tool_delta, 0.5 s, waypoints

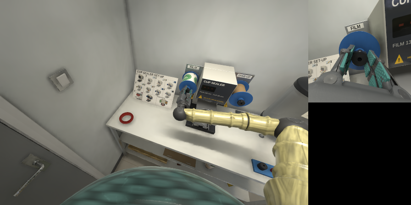R 240 540 646, 36 0 93, 80 51 -31, 38. Base. Camera 840, 0 72 70, 100 0 0

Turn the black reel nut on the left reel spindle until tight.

R499500500500499504491 B500500500
